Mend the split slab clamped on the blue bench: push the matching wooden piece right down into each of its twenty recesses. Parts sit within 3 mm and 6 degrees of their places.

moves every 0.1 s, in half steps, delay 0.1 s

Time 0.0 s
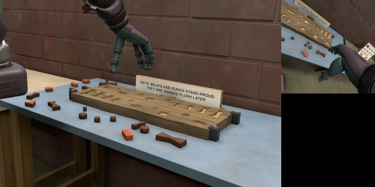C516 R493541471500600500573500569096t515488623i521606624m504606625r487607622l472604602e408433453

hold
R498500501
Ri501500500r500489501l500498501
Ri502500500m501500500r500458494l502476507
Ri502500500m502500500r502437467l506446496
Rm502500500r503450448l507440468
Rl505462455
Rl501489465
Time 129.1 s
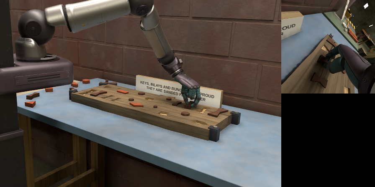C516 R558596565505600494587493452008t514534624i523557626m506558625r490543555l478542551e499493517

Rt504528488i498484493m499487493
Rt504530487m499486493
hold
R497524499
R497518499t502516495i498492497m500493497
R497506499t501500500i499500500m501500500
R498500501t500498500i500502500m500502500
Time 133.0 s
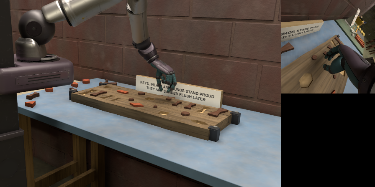C516 R526584584501600500597499476020t515529624i524564626m506565625r490540566l478539560e492477520

R378500569501474502500e486500553
R378498569501474502500e487504555
R378498569500474500500e485506562
R378498569500474500500e481506568
R376500570500474500500e478508573
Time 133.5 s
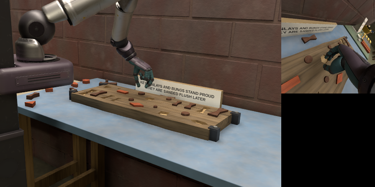C516 R501584599500600500600500495020t515529624i524564626m506565625r490540566l478539560e489477532

R378500569500474500500e475512574
R378500569500474500500e473514575
R378498569500474500500
R378498569501474502500
R378498569501474502500
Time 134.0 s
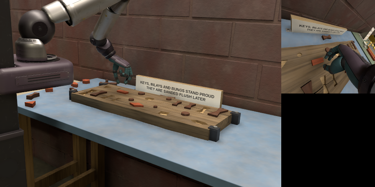C516 R476584614500600500599500513020t515529624i524564626m506565625r490540566l478539560e483480547

R380498569500474500500e457520578
R377498567500474500500e454524577
R377500567500474500500
R379500567502474499500
R378498569502474499500
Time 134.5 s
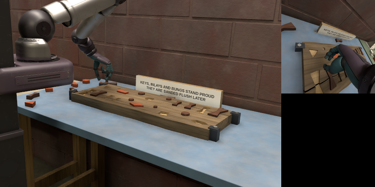C516 R451584628500600500595500531020t515529624i524564626m506565625r490540566l478539560e473484563

R380498569500474500500
R380496569501474502500e433528565
R379500567501474502500e434532561
R384512563503474501500e433540559
R397532556502476499500
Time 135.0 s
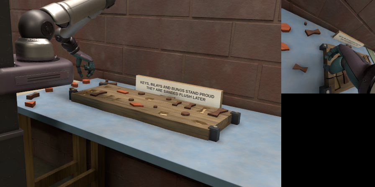C516 R426584643500600500588500548020t515529624i524564626m506565625r490540566l478539560e459489577

R425568540502482499500
R455596524
R480606509
R492594501
R497562497
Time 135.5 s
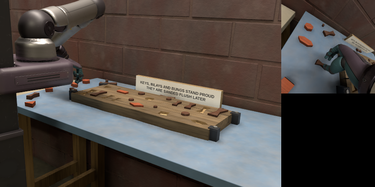C516 R414600650500600500583500556020t515529624i524564626m506565625r490540566l478539560e450502585

hold
hold
R501500497
hold
hold
hold
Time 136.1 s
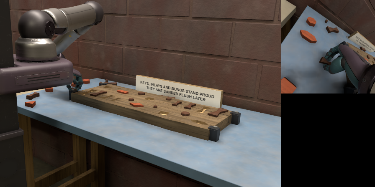C516 R413606650500600501583500556020t515529624i524564626m506565625r490540566l478539560e449505586

hold
R501498496
R502498495
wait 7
Rt500505500i499493499m500495500
hold
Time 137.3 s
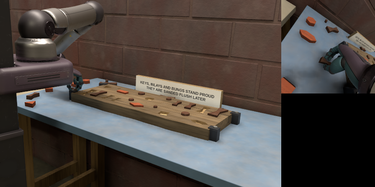C516 R414606650500600501583500556018t515530624i524562626m506563625r490540566l478539560e449504586

Rt500505500i500494500m500495500
Rt500505500i500495500m500495500
Rt500500499i501500500m500495500
Rt500506498i499497499m500498499
Rt502518494i498492497m499494496r500500498l501501498
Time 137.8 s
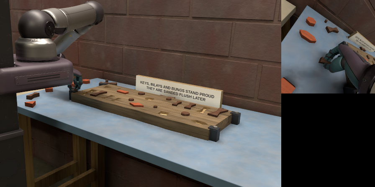C516 R414606650500600501583500556009t515533624i524557626m506557626r490540566l478539560e449504586

Rt503529488i497486494m499489493r500500497
R499484498t504530486i497484493m499487493l501500497
R501458497r500500497l501500497
R509426489r500500497e521456482
R521400476m500487493r500500497l500500498e536436469
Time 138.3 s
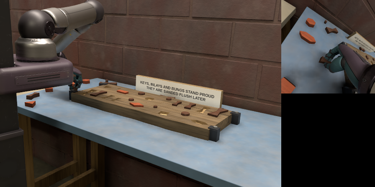C516 R414601650500600501583500556005t515536624i524556625m506557625r490540561l479539556e450501585

R534400463500506500500t503528487r500500497l500500498
R541420454500518500500
R546448448498530501500r500501497l500501498
R547470446498540501500
R555484439498544501500t506528487m497486493l500501498
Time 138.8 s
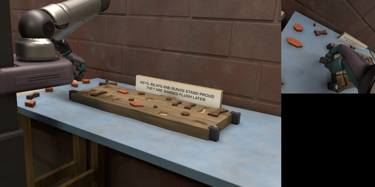C516 R422586641500600500589500545005t513537623i524556625m508558625r491541557l479540553e458490578

R565492429500548500500t507525489i496486494m497487494r499501499
R576496419500548500500t507522491i497488495m498489495r499501499l500501499e543490466
R581498415500548500500t507520493i498489496m499490496e548490460
R580500413500548500500r500501499e551492457
R580498413499548498500m498490495e548490456
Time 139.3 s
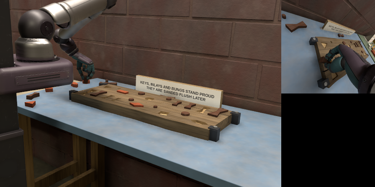C516 R437585626500600501599500512005t513536624i524556625m507557625r490542556l478541551e467487570

R580498412497550499500t507521492i497488495r500501499
R580498413498548501500t507522491
R580498413498548501500t507521492
R580500413500548500500
R582498413500548500500m500491496
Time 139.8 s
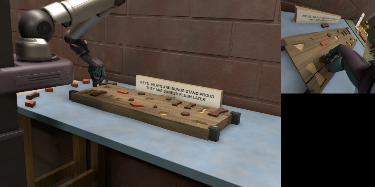C516 R453585609500600500598500478006t514536624i524556625m506557625r490543556l478541551e476484560

R580498413500548500500e545490434
R580498412498548501500e544490430
R578500414498548501500e542494431
R574498420500546500500e534492433
R565498429500540500500e528492440
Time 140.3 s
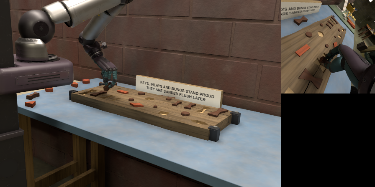C516 R470585592499600500584501446006t514536624i524556625m507557625r490543556l478541551e485482545

R548498448499528498500e521494455
R528500469e512498475
R510500486e504500492
R501500496500502500500
hold
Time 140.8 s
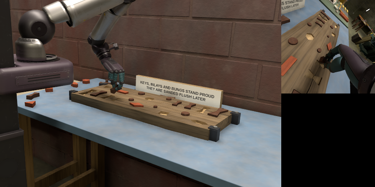C516 R476585585500600500577500436006t514536624i524556625m507557625r490543556l478541551e488481540

Rt508521492
hold
hold
hold
hold
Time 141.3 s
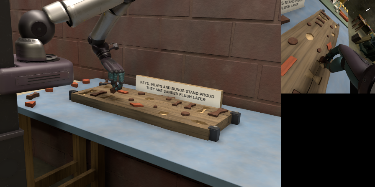C516 R476585585500600500577500436006t515536624i524557626m507556625r490543556l478541551e488481540

hold
R501526497499498504500
R501550497501496510500
R501562496
R501554496
R501548496
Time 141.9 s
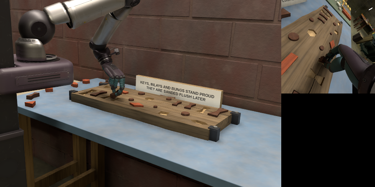C516 R476594585496600500578504437006t515536624i524557626m507556625r490543556l478541551e490486541

R499542498
R497532499t506523491i497486494
Rt502523491i498488496
Rt502526489i497487495m499490495
Rt503529487i497486494m498489494
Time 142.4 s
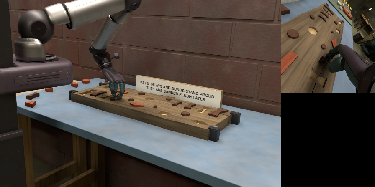C516 R476596585497600501578503437005t515535624i524556625m507555624r490543556l478541551e490488542

Rt504530486i497485494
R497522499499500504500m499489494
hold
hold
hold
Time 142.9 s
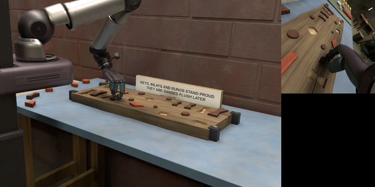C516 R476596585497600500578503437005t515535624i523555625m507555624r490543556l478541551e490488542

R497510499t502516494i499493497m499494497
R499500498t499500500i499500500m499500500
R501498497t500498500i500502500m500502500
R501492497t500497500i500504500m500504500
R499476496t501497499i500505500m500504500
R499460496m500503500e499478484
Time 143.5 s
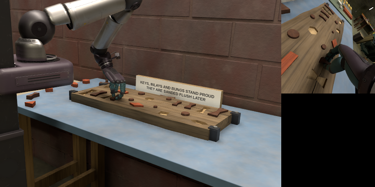C516 R477596585495600500578504437013t514531624i523559625m506559624r490543556l478541551e490487541

R502460493499500498500t500499500i500502500r500500501
R508472491501500496500t500500501i501502501m500502501r500499502l501498503
R514488487t500501501m500502501r500498506l500498505
R516498484500500494500m500502501r500499504
R512510485r500499506
